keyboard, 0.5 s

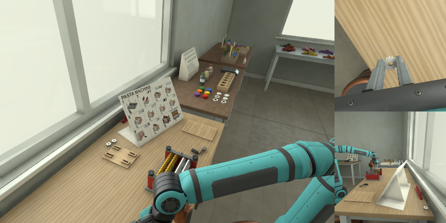R -17 665 273, -21 95 -22, -71 1 70, 23. Base. Camera 740, 3 53 85, 100 -6 0

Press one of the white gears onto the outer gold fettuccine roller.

> d20 r70 w78 k12 e14 j3 x23
